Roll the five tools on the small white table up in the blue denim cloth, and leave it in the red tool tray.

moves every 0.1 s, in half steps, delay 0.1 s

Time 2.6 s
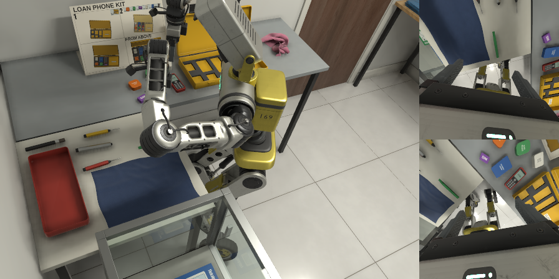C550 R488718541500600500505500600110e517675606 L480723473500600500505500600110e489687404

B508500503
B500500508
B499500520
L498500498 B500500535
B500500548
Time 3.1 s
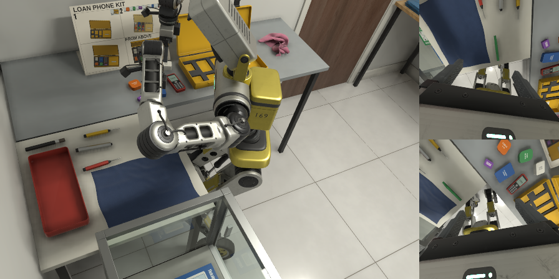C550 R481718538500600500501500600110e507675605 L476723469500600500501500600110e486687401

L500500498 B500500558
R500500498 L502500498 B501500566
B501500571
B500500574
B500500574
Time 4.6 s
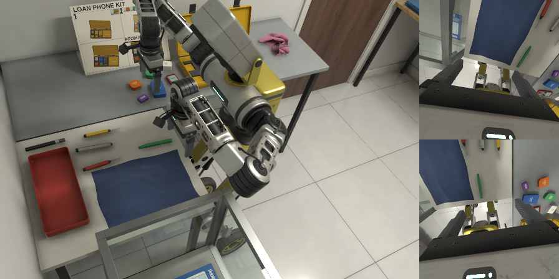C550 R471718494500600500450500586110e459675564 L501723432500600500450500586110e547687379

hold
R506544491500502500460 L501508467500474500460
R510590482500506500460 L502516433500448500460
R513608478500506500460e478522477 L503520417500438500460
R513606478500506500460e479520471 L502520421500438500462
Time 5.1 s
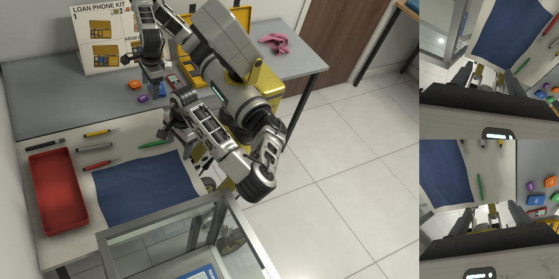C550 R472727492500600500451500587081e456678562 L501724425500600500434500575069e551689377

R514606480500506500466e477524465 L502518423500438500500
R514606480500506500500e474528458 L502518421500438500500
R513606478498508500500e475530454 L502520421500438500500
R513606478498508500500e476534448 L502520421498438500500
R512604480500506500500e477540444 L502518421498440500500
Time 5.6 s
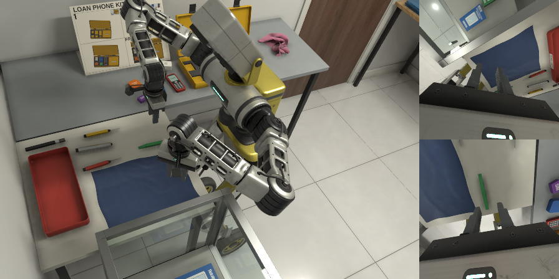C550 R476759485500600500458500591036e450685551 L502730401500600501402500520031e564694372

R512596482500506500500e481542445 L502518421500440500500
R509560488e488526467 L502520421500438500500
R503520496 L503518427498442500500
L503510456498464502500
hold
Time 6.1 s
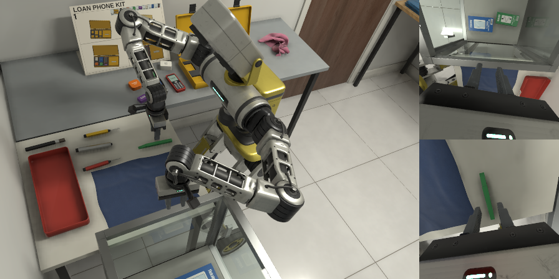C550 R478776482500600501461500592036e446692540 L503735381500600500406501466031e571699370

hold
hold
hold
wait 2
L498500502
hold
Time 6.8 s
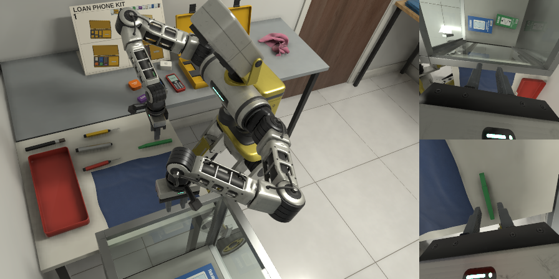C550 R478776482500600500461500592036e446692541 L503735380500600500406500465031e572699370

hold
hold
R500532498
R500562498
R500564498
R500548498
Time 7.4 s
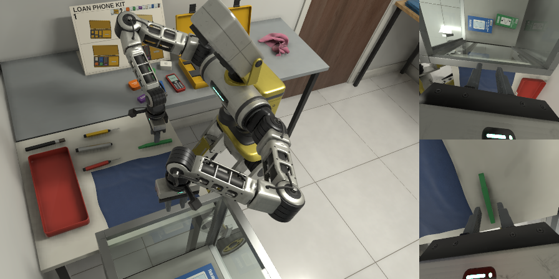C550 R478782482500600501461500592036e445696538 L503735381500600500406500465031e572699370

R500534500
R500522500
R500512500
hold
hold
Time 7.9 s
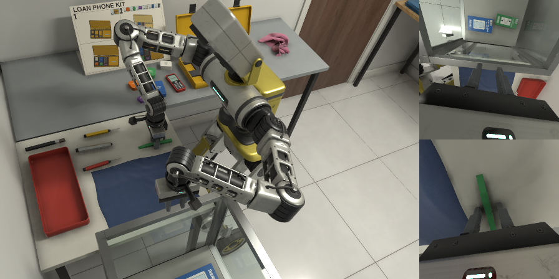C550 R478790482500600500461500592036e444701536 L503735381500600500406500465031e572699370

R500500500500500500471
R500498500
hold
R500494500
R500474500
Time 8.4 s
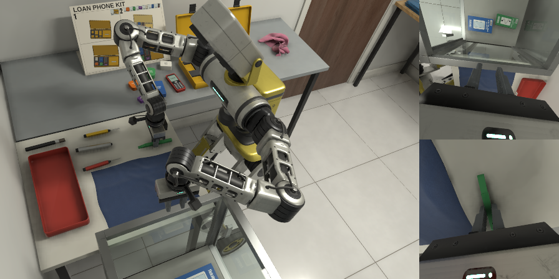C550 R478790482500600500461500592013e444701536 L503735381500600500406500465031e572699370

R498450498500504500500e508462510
R495440483500528500500e510460502
R492442460500554500500e510468484
R486464432500566500500
R481486406500566500500
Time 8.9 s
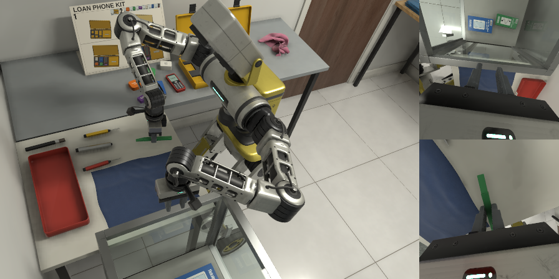C550 R477777476500600500487500599013e446694536 L503735381500600500406500465031e572699370

R479500396500566500500 L500500498
R477502393500568500500
R477500395498568500500
R477500395498568502500
R475502393500568502500e533514419
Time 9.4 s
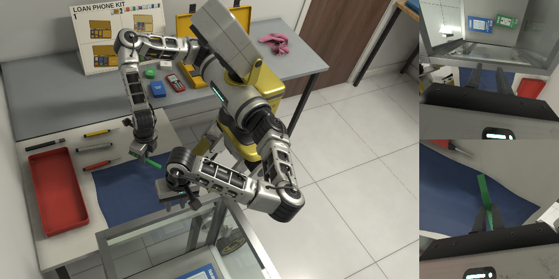C550 R471777451501600501543499590013e450696514 L503735380500600500406500465031e572699370

R476504397500566502500e540518416
R481524416498566502500e535530432
R485546442498562502500e529534447
R492552470498540502500e517532469
R496544491
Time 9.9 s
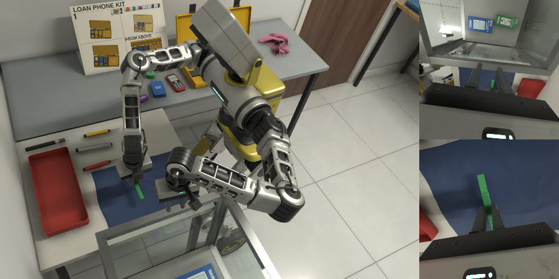C550 R466783426500600501589499545013e459703494 L503735380500600500406500465031e572699370

R498534500
R498526502
R500514500
hold
hold
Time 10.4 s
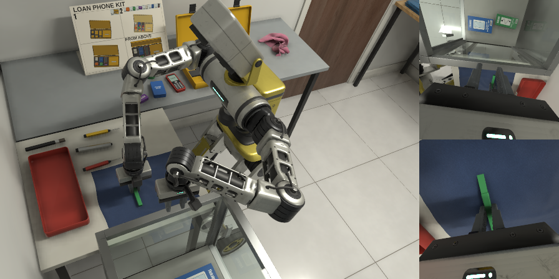C550 R466790426500600500590500543013e460708492 L503735380500600500406500465031e572699370

hold
R500500502500500500510
R500500502500500500506
hold
hold
hold
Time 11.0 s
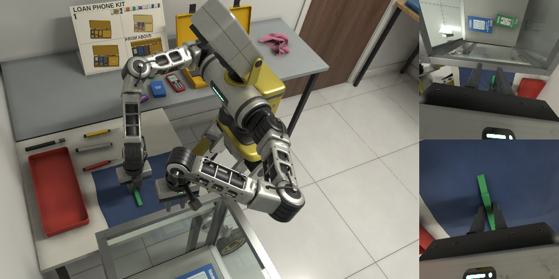C550 R466790426500600500590500543019e459708493 L503735380500600500406500465031e572699370

hold
R500486500
R500460500
R482442507501488504500
R455440521504464511500
R425456536507448516500
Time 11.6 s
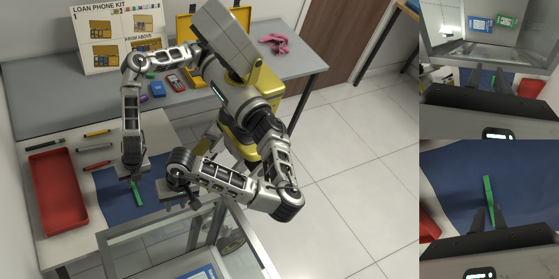C550 R463781427497600500587502550019e459703494 L503735380500600500406500465031e572699370

R402478547507446516500
R391494551507448516500
R389498553505448515500
R391498551505448515500
R391498551505448515500
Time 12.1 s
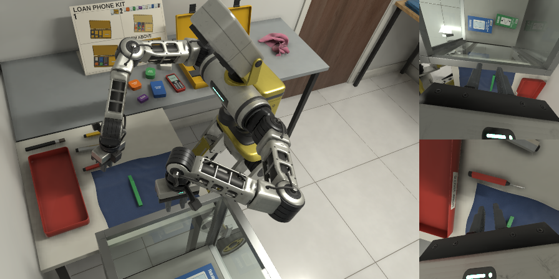C550 R439776438483599501556509583019e452699506 L503735380500600500406500465031e572699370

R389498551507448518500e481498551
R389498551505448517500e483498552
R391498551505448515500
R391498551505448515500
R392498549507448518500
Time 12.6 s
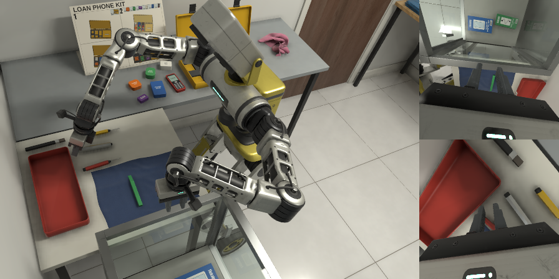C550 R406776454469595493504509600019e446700521 L503735380500600500406500465031e572699370

R392496547507448518500
R394496548505448515500
R394498550505448515500
R416498540503460513500
R459500518502480509500
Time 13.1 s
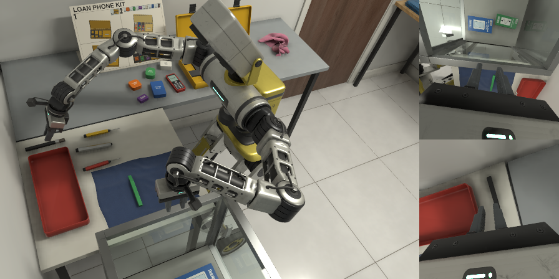C550 R380775465462591482461502592019e444707531 L503735380500600500406500465031e572699370

hold
R502500498
hold
R498514500500500500518
R496538499
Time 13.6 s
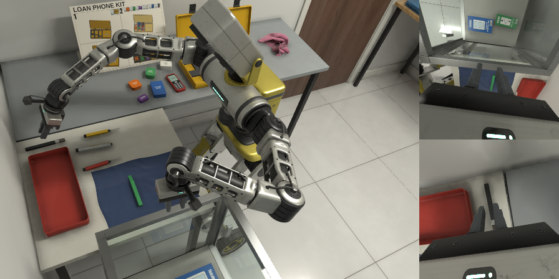C550 R375775468460589479453500588021e443709532 L503735380500600500406500465031e572699370

R498554500
R498550500
R500540500
R500528500
R500518500
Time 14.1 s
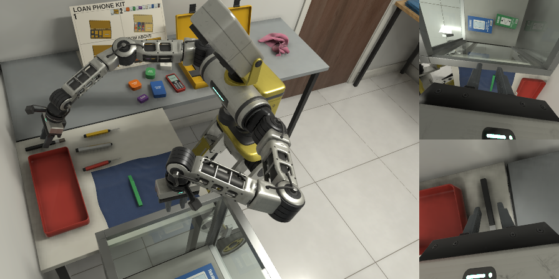C550 R374787468461590479453500588037e443716529 L503735380500600500406500465031e572699370

hold
hold
hold
hold
R500500502500500500470
hold
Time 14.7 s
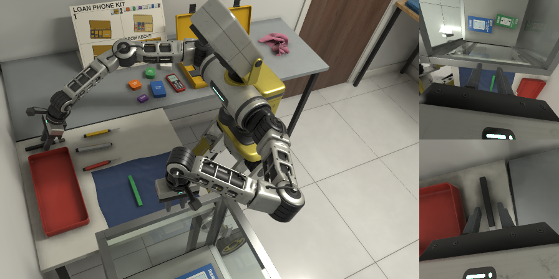C550 R374789468461589479453500588037e444717529 L503735380500600500406500465031e572699370

hold
hold
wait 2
R500496500
R500474500
R505450497500502500500
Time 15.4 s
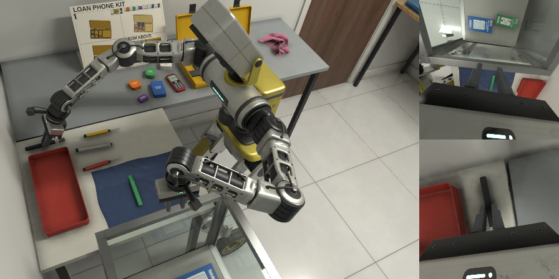C550 R374788468461590479453500588013e444717529 L503735380500600500406500465031e572699370

R531442490500520500500
R561448484500538498500e504434501
R584468477500544498500
R602488472500544500500
R608500469500542500500
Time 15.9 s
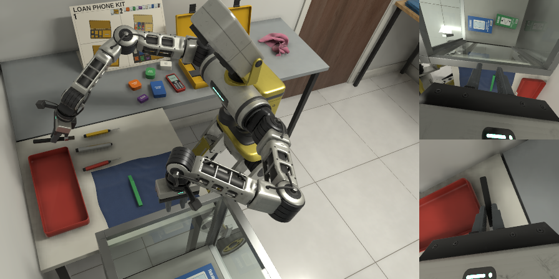C550 R389776464457590490477500597013e444704530 L503735380500600500406500465031e572699370

R609500467500542500500
R611500468500544498500
R611500468500544498500
R611500468500542500500
R610502470500542500500
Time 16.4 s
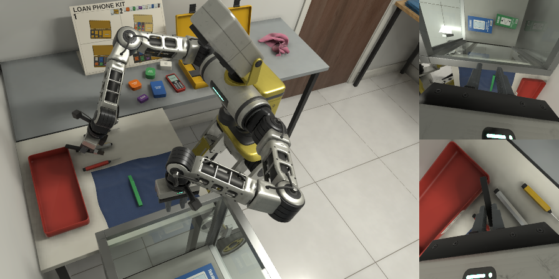C550 R415776456456590506513500599013e448697518 L503735380500600500406500465031e572699370

R611502468500542500500e531496431
R613502468500542498500e535498430
R613500468500542500500
R613500468500542500500
R611500468500542500500
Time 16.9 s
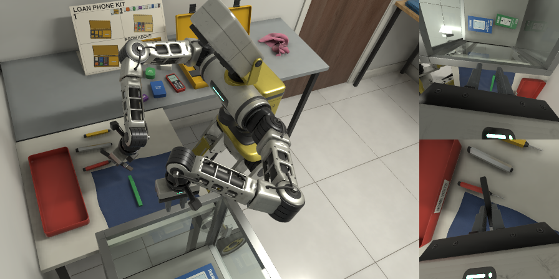C550 R449776447462589524553500585013e457696500 L503735380500600500406500465031e572699370

R611500468498542500500
R613500468498542500500
R611504468500542498500
R600522470500544498500
R583540476500542500500
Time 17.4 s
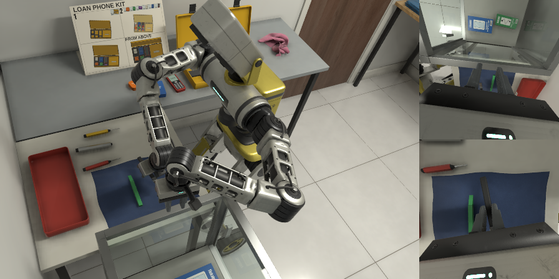C550 R479777438475590537582500557013e470701483 L503735380500600500406500465031e572699370

R548546487500526500500
R515542495498510500500e503540495
R500534500e494536501
R498524502e498518500
R500512500e500506500
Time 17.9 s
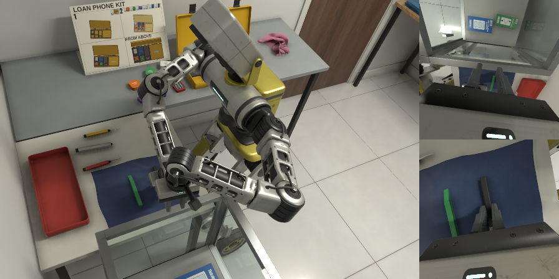C550 R488787436481590540590500543013e475712478 L503735380500600500406500465031e572699370

R500504500
hold
hold
R500500500500500500510
R500500500500500500507
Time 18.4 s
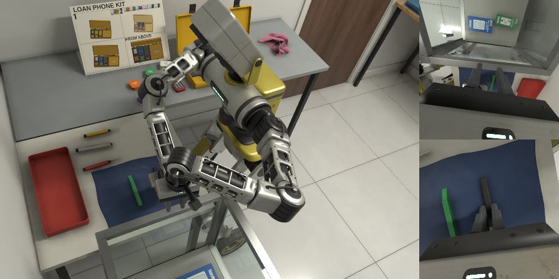C550 R488788436481590540590500543013e475713478 L503735380500600500406500465031e572699370

hold
hold
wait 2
R500494500
R500472500
R498450500500496500500
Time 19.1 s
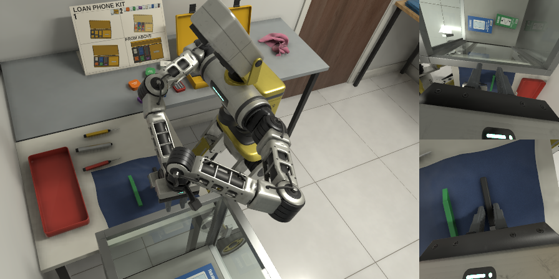C550 R488787436481590540590500543020e475712478 L503735380500600500406500465031e572699370

R483444503498474491500
R464452507497452485500
R440472512495442483500
R423492517494438480500
R414500519494438480500
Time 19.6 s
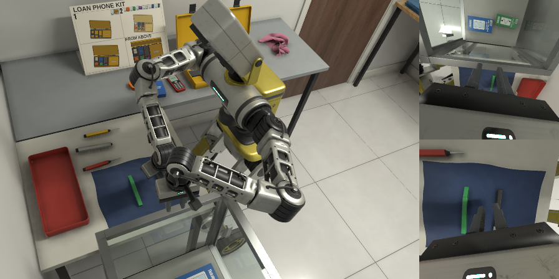C550 R480776438478592531573494568020e468703485 L503735380500600500406500465031e572699370

R414500519493440482500
R416500519495440483500
R418500520496438481500
R418500520494438480500
R418500520493440482500
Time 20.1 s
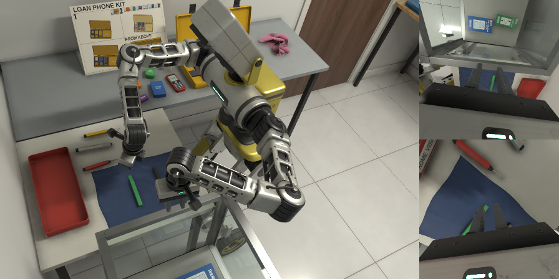C550 R455776443483598513517490598020e453703503 L503735380500600500406500465031e572699370

R418500522495440483500
R418500522496438481500
R418500522494438480500
R424502521493442482500
R454500513496464491500
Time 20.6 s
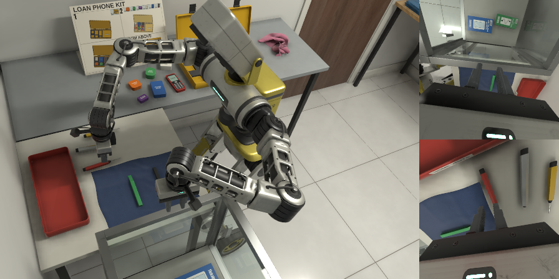C550 R433776449497600501461498592020e446708518 L503735380500600500406500465031e572699370

R485500503498486498500
hold
hold
R500526500502498500518
R498550498500496500500
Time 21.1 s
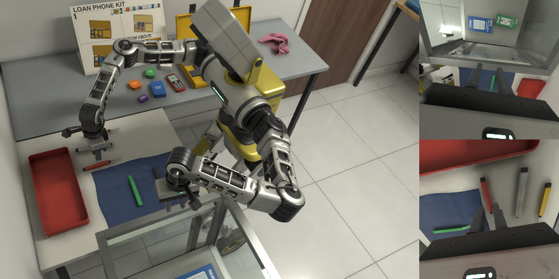C550 R429776450500600500450500587020e446710519 L503735380500600500406500465031e572699370

R498556498
R500546500
R502534500
R500524500
R500512500
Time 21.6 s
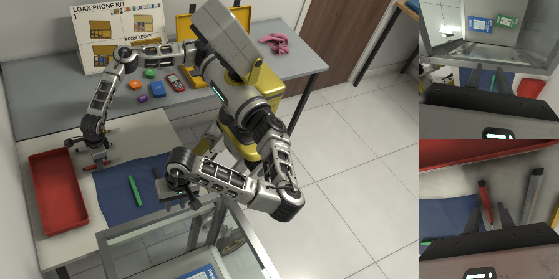C550 R429789450500600500449500586038e446716518 L503735380500600500406500465031e572699370

hold
hold
hold
R500500500500500500470
hold
hold
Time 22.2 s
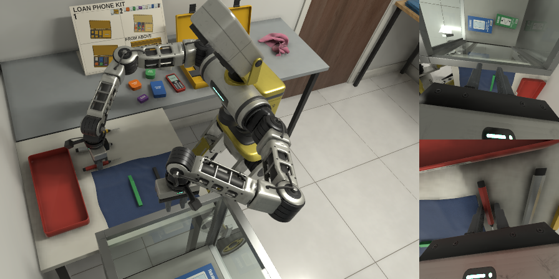C550 R429790450500600500449500586015e446717518 L503735380500600500406500465031e572699370

hold
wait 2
R500486500
R500462500
R504444499500514500500
R515442495502540500500e502458500
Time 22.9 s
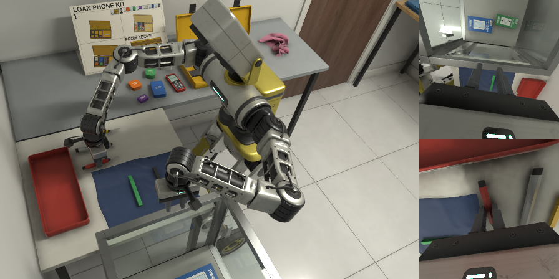C550 R429786450500600500449500586015e446715518 L503735380500600500406500465031e572699370

R537454487502556500500e504464493
R561476480500562500500e504478489
R577494475500564500500
R583500474500564500500
R583500474500562500500
